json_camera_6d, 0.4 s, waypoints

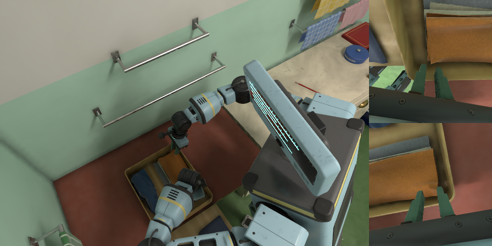R -47 131 1294, -16 66 73, -54 -68 50, 25. L 69 303 1168, 24 44 86, -30 -81 50, 18. Base. Camera 1220, -3 -55 -83
{"right": {"position": [-0.047, 0.131, 1.294], "rotation": [-0.828, 0.317, -0.463, -0.539, -0.680, 0.498], "gripper": 0.025}, "left": {"position": [0.069, 0.303, 1.168], "rotation": [-0.922, 0.382, 0.065, -0.301, -0.811, 0.501], "gripper": 0.018}, "base": [0.000, 0.000, 0.000]}

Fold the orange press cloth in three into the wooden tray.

{"right": {"position": [-0.045, 0.102, 1.250], "rotation": [-0.768, 0.183, -0.614, -0.578, -0.612, 0.540], "gripper": 0.032}, "left": {"position": [0.065, 0.271, 1.125], "rotation": [-0.965, 0.177, 0.196, -0.079, -0.901, 0.426], "gripper": 0.033}, "base": [0.000, 0.000, 0.000]}
